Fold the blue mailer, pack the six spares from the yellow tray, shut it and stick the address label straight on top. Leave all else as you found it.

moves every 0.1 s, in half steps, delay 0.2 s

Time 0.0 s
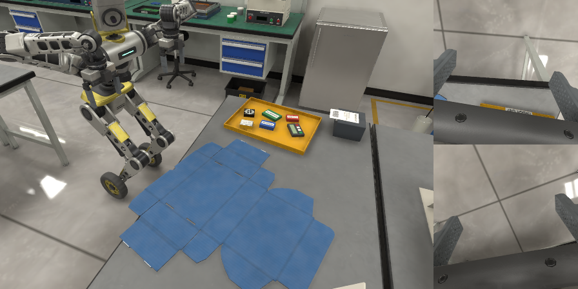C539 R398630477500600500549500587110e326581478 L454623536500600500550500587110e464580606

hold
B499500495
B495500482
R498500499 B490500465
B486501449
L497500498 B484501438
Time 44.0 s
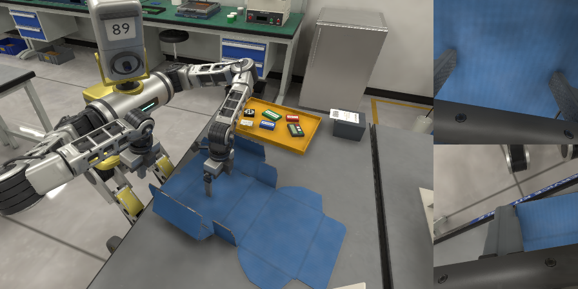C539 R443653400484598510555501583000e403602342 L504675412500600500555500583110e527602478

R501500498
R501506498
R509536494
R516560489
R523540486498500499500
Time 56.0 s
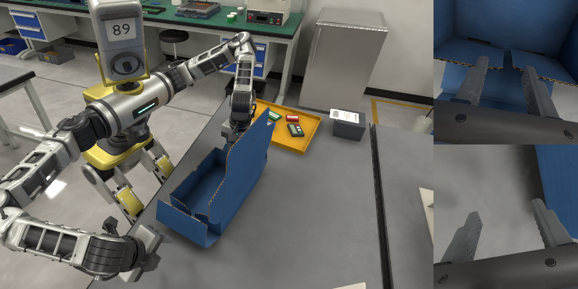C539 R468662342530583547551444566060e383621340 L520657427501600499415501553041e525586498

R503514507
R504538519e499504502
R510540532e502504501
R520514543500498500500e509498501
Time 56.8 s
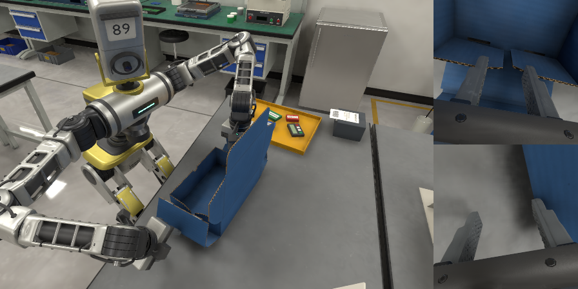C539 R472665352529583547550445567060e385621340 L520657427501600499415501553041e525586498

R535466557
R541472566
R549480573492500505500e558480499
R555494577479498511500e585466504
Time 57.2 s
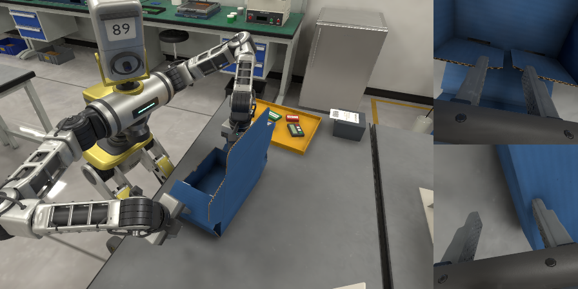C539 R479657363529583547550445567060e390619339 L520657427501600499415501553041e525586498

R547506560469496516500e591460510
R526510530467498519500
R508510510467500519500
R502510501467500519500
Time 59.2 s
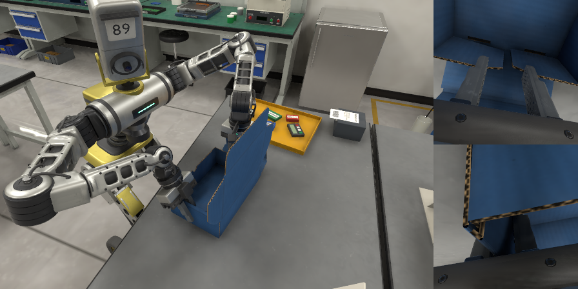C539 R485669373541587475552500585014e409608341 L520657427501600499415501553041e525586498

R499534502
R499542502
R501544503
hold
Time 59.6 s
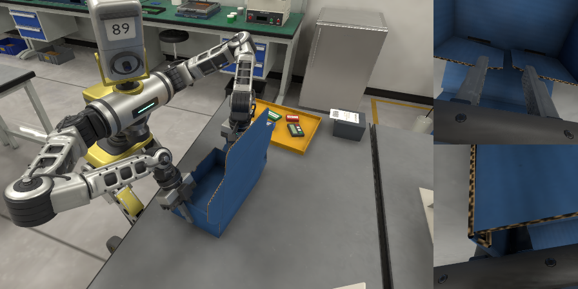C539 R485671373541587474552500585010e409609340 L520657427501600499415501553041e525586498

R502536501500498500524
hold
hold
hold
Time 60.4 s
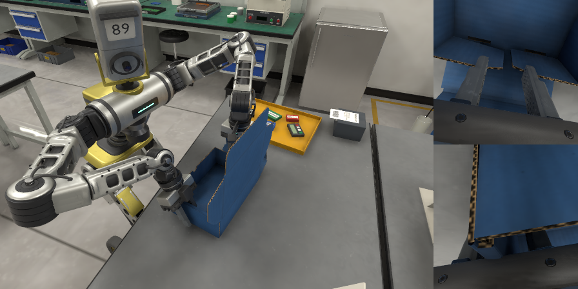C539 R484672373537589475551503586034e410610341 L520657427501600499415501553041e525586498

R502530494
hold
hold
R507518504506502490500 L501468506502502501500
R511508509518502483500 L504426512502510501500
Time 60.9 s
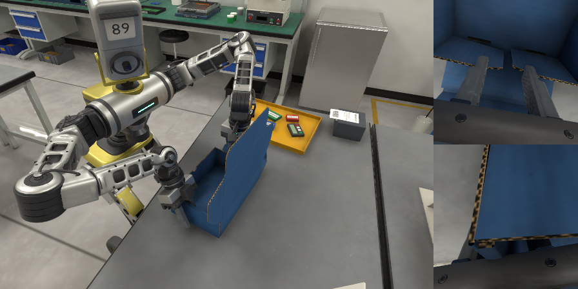C539 R483672372533589467551512585034e414607342 L520657427501600499415501553041e525586498

R510508506512502484500 L513404525500532500500
R506510502503502492475 L521414537499554502518e493486548
R504514498 L527444540493564503500e501502558
R502514497497502498500 L527472540487564501500e507520564
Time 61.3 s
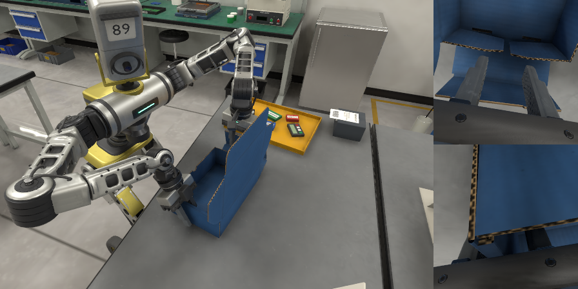C539 R485672373539589476551500586034e409609340 L521645430501600500421501561041e524583502

L527492540485564502500e511532566
R501514498 L527500540483564504500
L526504542483564504500
L527508543480562502500
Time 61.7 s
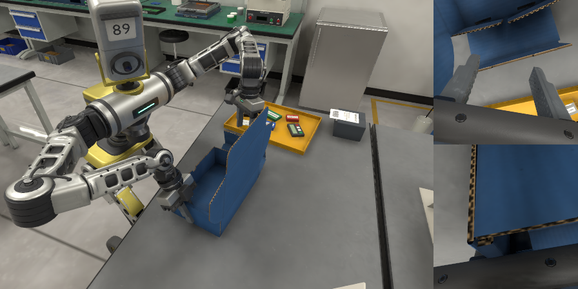C539 R485672373540589476551500586010e409610340 L527636439497600492457506590059e525586515

L529514544470558502500
L529522544460552503500
L529528544457548504500
L526536542457548504500
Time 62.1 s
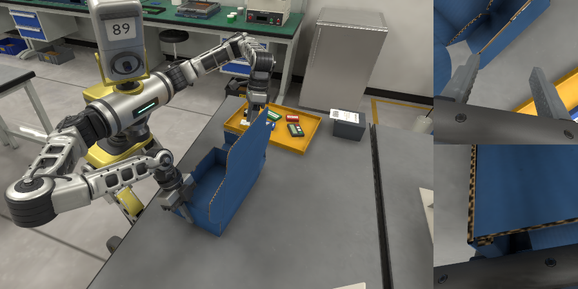C539 R485672373540589476551500586010e409609340 L532638448489597478501522597059e526597530

L523552535463540503500
L516568527473530502500
L507586511486516500500e490528520
L500592500496506500500e496520510
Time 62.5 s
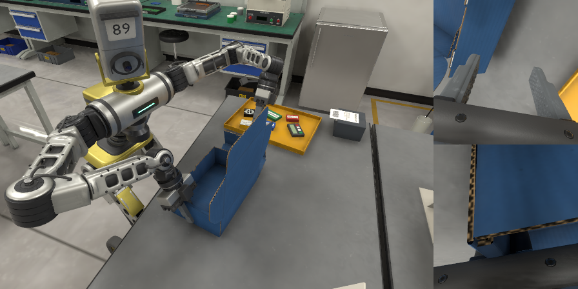C539 R485672373540589476552500586010e409609340 L538645457475586456530551581059e521611546

L498562496e501508498
L499524497e501502498
L501502498
hold
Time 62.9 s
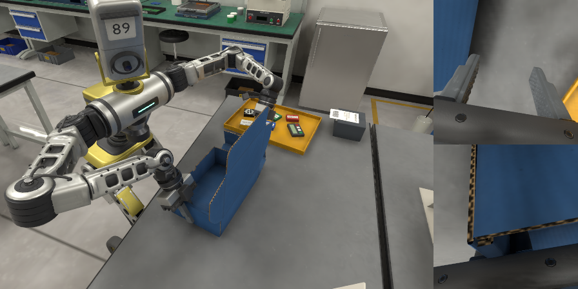C539 R485672373540589476552500586010e409609340 L538662459471583452536556575059e520615548

L497504498
L483524494500498500500
L466542486500496500500
L462528471
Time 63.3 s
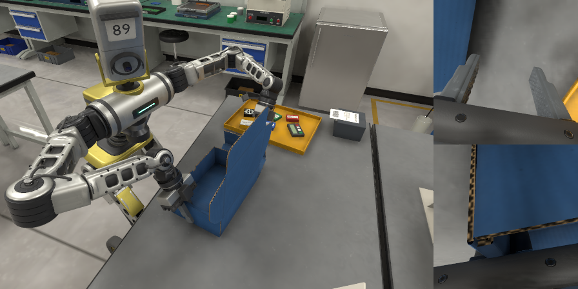C539 R485672373540589476552500586010e409610340 L538662458471583452536556575059e520616548

L467500455
L473474452
L476462456
L473462452
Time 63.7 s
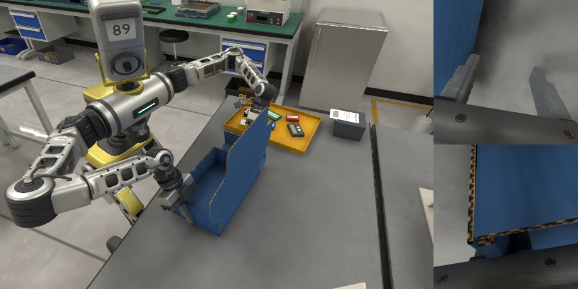C539 R485672373540589476552500586010e409610340 L531667453472583452534556576059e521616547

L470464446
L465468435e522470450
L460474425503500499500e525466433
L460490418514502492500e529456402
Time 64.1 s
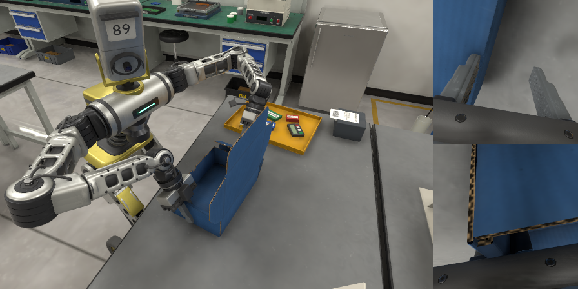C539 R485672373540589476552500586010e409610340 L525659443472583452534556576059e525613540

L465502417525502483500e525448378
L479508444532502480500e510446390
L492510479533500481500
L499510494533500481500
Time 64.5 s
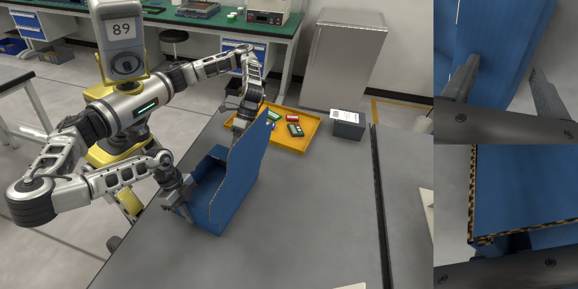C539 R485672373540589476552500586010e409609340 L517656426477589460538546580059e531603520

L498512496532500480500
L498514496527502477500
L498516499520506472500
L499518502510506473500
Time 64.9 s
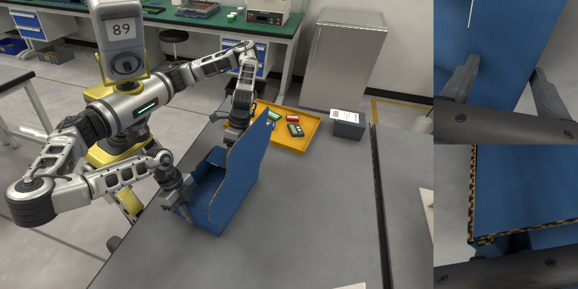C539 R485672373540589476552500585010e409610340 L515658424491598484543518588060e529595503

L500522504499506478500
L501522506495504482500
L503522507493504481492
L504524509490502475500e493486503
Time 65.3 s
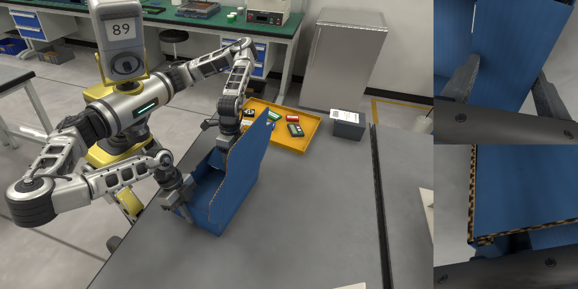C539 R485672373540589476552500585010e409610340 L515661424510599492549502587059e527590496

L505530515486500470479e492484505
L507528516483500468500e495488504
L505526515483500470480e498494499
L504518512488500481500
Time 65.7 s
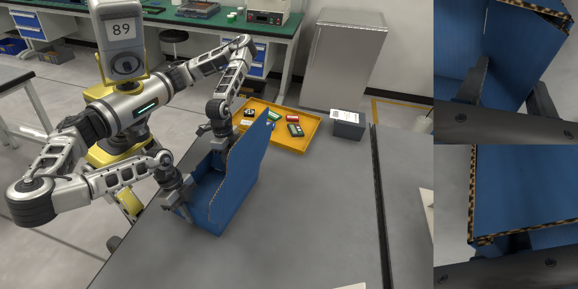C539 R485672373540589476552500585010e409610340 L516666426528595484550500587038e526588497

L501516510496500495490
L500516507502500501490
L500516504503500502492
L498524503
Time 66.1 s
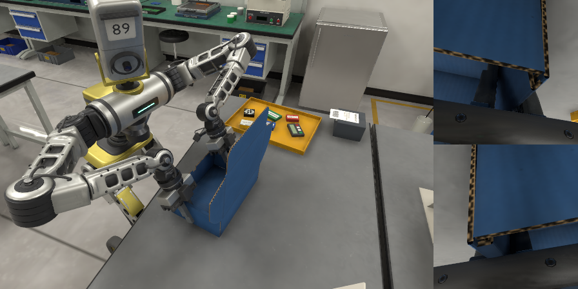C539 R485672373540589476552500586010e409609340 L517669429542588475550501586016e526587498

L497534501
L497540501
L497542501502500504497
R501520498498498499500 L498542499501500503497
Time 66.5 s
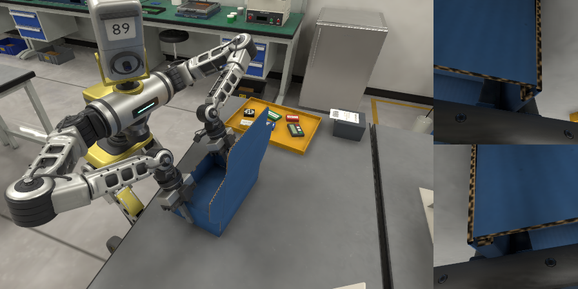C539 R485672373540589476552500586010e409609340 L517670429542587476550500587011e526588498

R500526496498496499524 L498538499500502500523
L499534497499500497500
hold
R500526496
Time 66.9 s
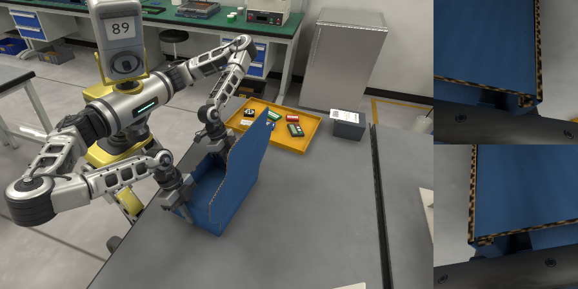C539 R485672373540589476551500586017e409610340 L517672430539589477550501587012e527589498

R499526494497500498500 L504530500503500492500
R496530488485500505500 L508530505514500485500
R493532481474500512500 L513528513524498477500e486492437
R493532484479498508500 L512528510520498480500
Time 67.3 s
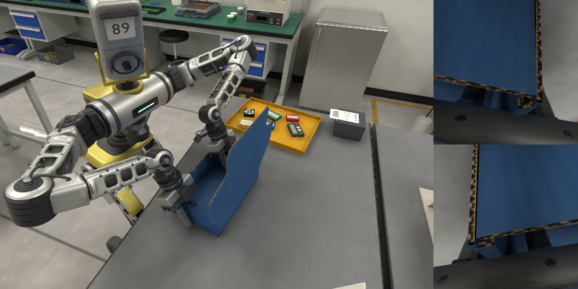C539 R485672373539589477550500586034e409610340 L516672429537590476551502586034e527590498

hold
R500530493492500497500
hold
hold
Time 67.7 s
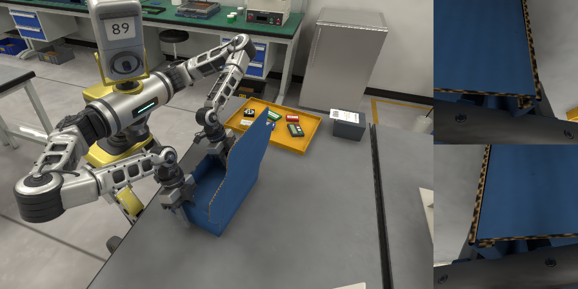C539 R483672372533589468549513586034e414608342 L518672431543589486551489585034e525587493

R500532493 L503510492488498500500
L500492488476500504473
L502488489480498502500
hold
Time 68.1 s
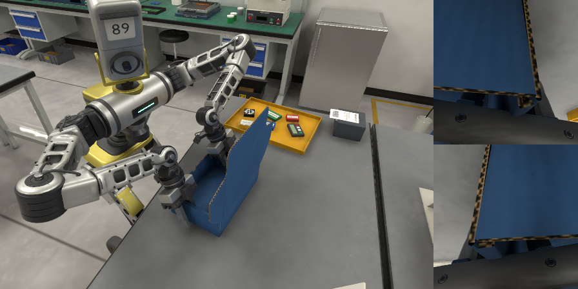C539 R484672372533588467550513586034e414608342 L517672431541590484551492586034e525588495

hold
hold
L504498498498500496497
hold
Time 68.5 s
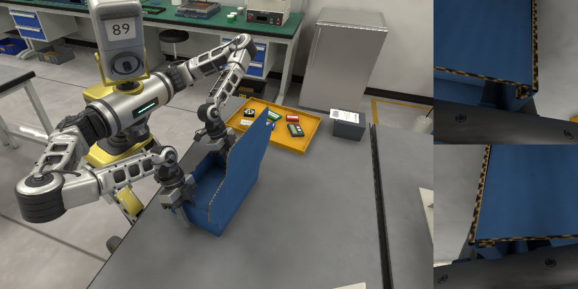C539 R483672372533588467550514586034e414608342 L517670430540589477551500586009e526588498

L504500498498500499500
hold
hold
L504512498
L504522498
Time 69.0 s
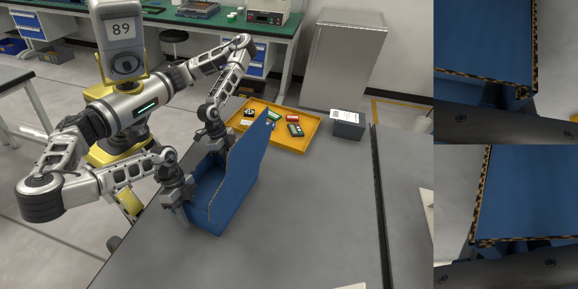C539 R483672372533588467550514586034e414608342 L517670430540589477551500586009e526588498

L503530499
L503540499
L501542498500500500504
hold
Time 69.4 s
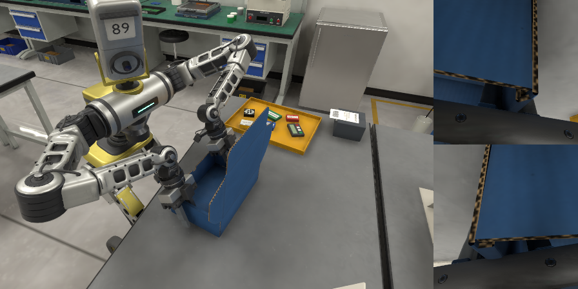C539 R484672372533588467550514586034e414608342 L517671430541588476551500586009e526589498

hold
hold
hold
hold
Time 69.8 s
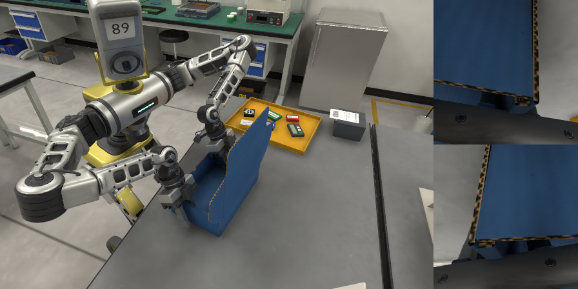C539 R484672372533588467550514586034e414608342 L517672430540588476551500586009e527589498

hold
L503534499500500500525
hold
hold
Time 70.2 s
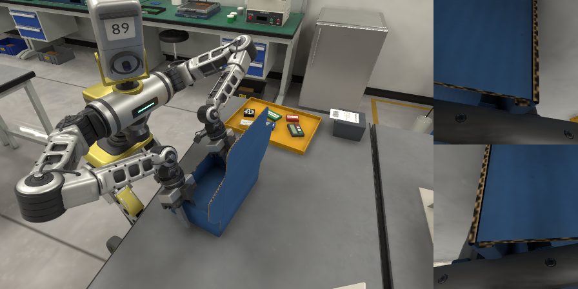C539 R484672372533588467550514586034e414608342 L517672430540588476551500586009e527589498

hold
L508532503506500490500e498502470
L512530510521500482500
L513530513523500482500
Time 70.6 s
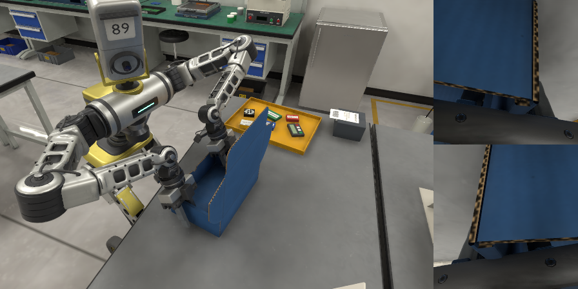C539 R484672372533588467550514586034e414608342 L517672430538589476551501586034e527590498

L510528506
hold
hold
R503508502509502489500 L503506492488498500500
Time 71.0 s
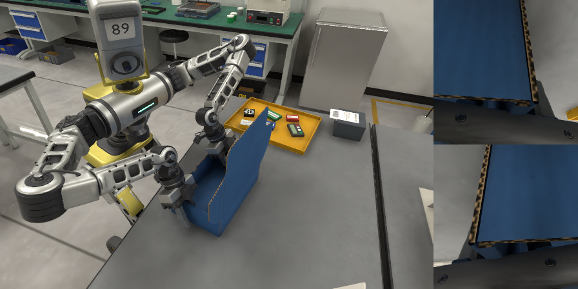C539 R483672372533588467550514586034e414608342 L518672431543589486551488585034e525587493

R505480510521502482500e458500492 L499486487477498507500
R503440511513502482500e458482495 L500482488479500503500
R496404507e467464500 L498490496491500499474
R479398499e462458504
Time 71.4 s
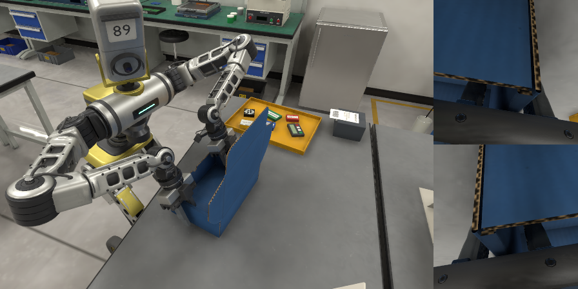C539 R484669373538589475551502586034e410608341 L518670430540589478551499586034e526588497

R463406491e446464504 L502502504
R441420484 L516502527
R431436482 L532502554
R451464488 L538502567
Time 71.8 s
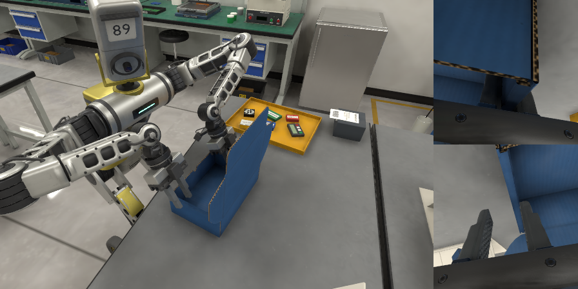C539 R478648373541588475551501586034e401601342 L518669430540588476551500586009e526588499

L536502563e506532589
L528502546
L519502531500500500520
L508502514
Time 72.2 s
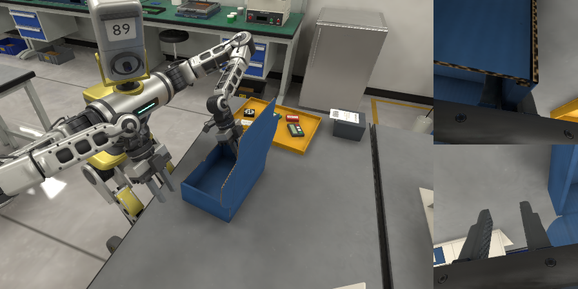C539 R470641371541588475551501586034e390601342 L525669443540588476551500586009e527592516

hold
L500502500
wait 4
R497500501 L500502500
hold
hold
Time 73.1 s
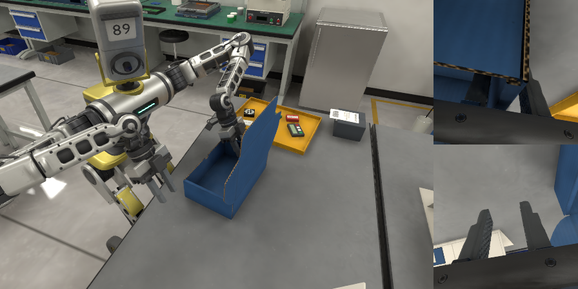C539 R470641371540588475551501586034e390601342 L527669446540588476551500586029e527594522

hold
R500500500 L500500500
R500492500e498492499 L500492500e500492500
R500478500e498478499 L500478500e500478500
R500462500e500464500 L500464500e500464500
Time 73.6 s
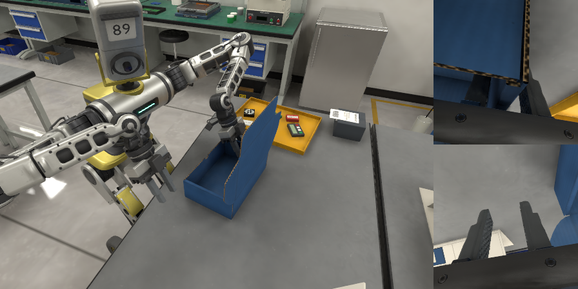C539 R470641371540588475551501586034e390601342 L527670446540588476551500586029e527594522

R500452500e500456500 L500452500e499456502
R500450500e500454500 L500448500e498454503
R500452500e500456500 L500452500e499456502
R500458500e500458500 L500458500e500458500
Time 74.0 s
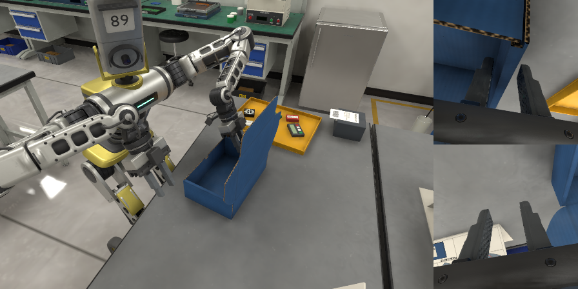C539 R470634371540588475551501586034e390594342 L527662446540588476551500586029e527587523

R500460500e500458500 L500460500e500458500
R500460500e500460500 L500460500e500460500
R500460500e500460500 L500460500e500460500
R500462500e500460500 L500462500e500460500
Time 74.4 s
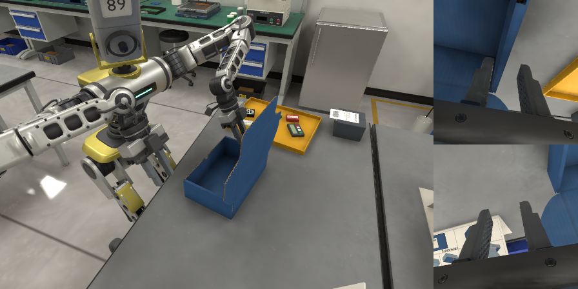C539 R470624371540588475551501586034e390585342 L527652446540588476551500586029e526578523

R500468500e498464499 L502468501e502464497
R500482500e498474499 L500482500e503474495
Re498488499 L500496500e503488495
hold
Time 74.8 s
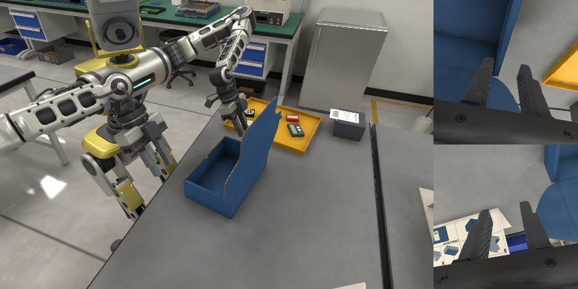C539 R470616371540588475551501586034e390576342 L527644446540588476551500586029e526569523

hold
R497498501502500501516 L498492503501498503540
R479488499511500505500 L494462520504494509540
R461480499518500509500 L491434541507490519540
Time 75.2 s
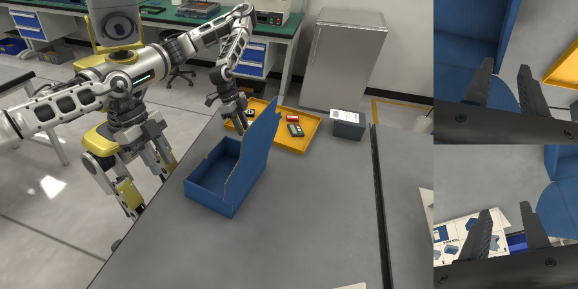C539 R470616371540588475551501586034e389575342 L527644446540588476551500586029e527568522

R447486497521498511500 L494434570510488525521
R445502494523498512500 L503450589512488526500
R444522488523500512500 L509462598512486526500
R442536487522500514500 L510464601512486526500
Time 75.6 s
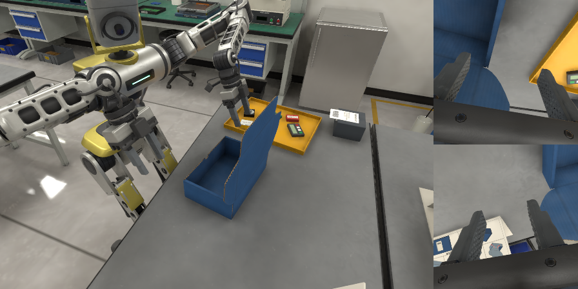C539 R464613371537592483551495586050e382578342 L526635452533592481547502589080e522567533

R439542485522500514500 L512466602512488526500
R440542483522500514500 L512466602512488526500
R440542483523500512500 L512466602512486526500
R441542484521498511500 L513466600513486525500
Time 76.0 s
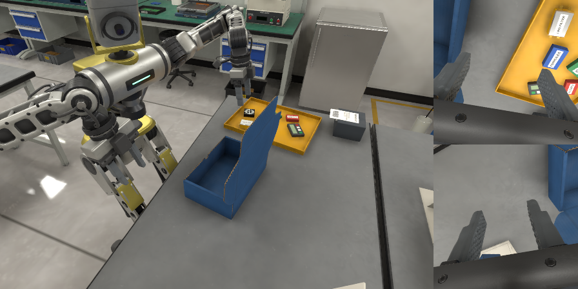C539 R450619368527596501551484584050e370587345 L528625475514599492537503593080e515577552

R446540485519498512500 L511468595511488524500
R450536485519500512500 L510468589509488523500
R463526491514500509500 L507478564508492517500
R482512495507500504500 L502490530
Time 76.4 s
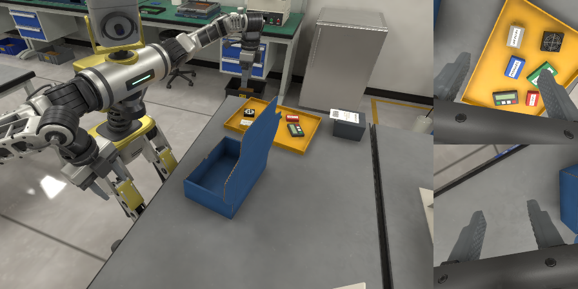C539 R438628364519597517552475582050e358595350 L530618496496600499528502596080e509586560

L502498508
L502500501503498499500
hold
hold
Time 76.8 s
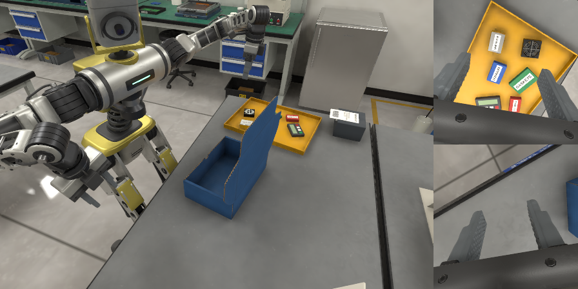C539 R433631363516596524553472580050e354597352 L531615504489599502524501597080e507589562

hold
hold
R502498501
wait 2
L506504499500504500515
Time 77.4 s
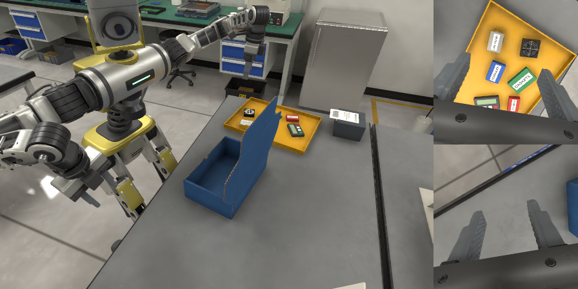C539 R433631363515596524553472580050e355597352 L531615504489599503524500597080e508589562

L538526493498522496500
L570550487495544492500
L588564484495556490500
L591566484495558490500
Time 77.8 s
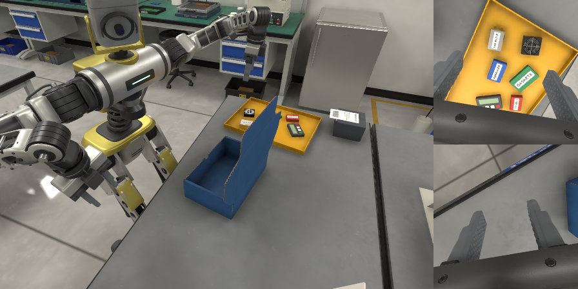C539 R433631363516596523553472580050e355597352 L534617503490599503530500595095e508588561

L591564484495558490500
L591564484495558490500
L591564484492556490500
L590564481490556494500
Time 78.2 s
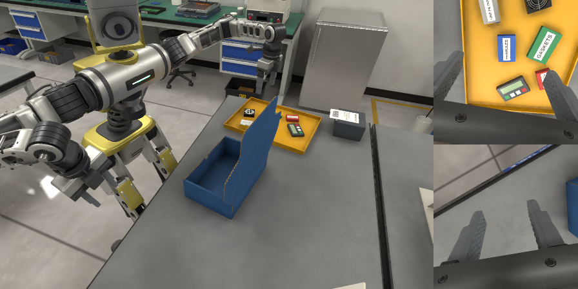C539 R433631363515596523553472580050e355597352 L553631500497600502566501575095e513586557

L590564481490558494500
L588564480490558494500
L587564482490558494500
L582558483492554495500
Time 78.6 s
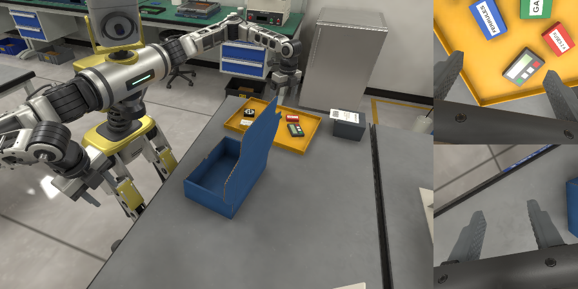C539 R433631363516596523553472580050e355597352 L572644496500600496591501542095e520585548

L554536489493534496500
L520514494
hold
hold
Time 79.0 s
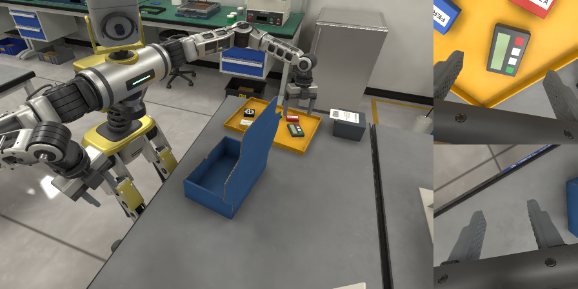C539 R433631363515596523553472580050e355597352 L587656493500599490600501508095e527588536

L501530487500498500477
L502562475
L501574477e513520472
L500562488e507514481
